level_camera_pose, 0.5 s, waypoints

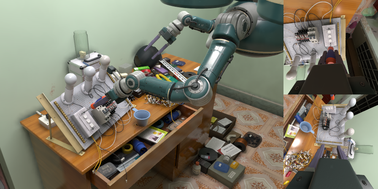R 42 478 1197, -70 69 -15, -69 -63 35, 42. L -172 572 894, -67 65 37, -50 -2 -87, 25. Camera 909, 0 51 86, 100 0 0
R510619549430569485431437535042 L457643474433565537450498413025

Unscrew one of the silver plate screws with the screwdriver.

L457643474434566536536569437000
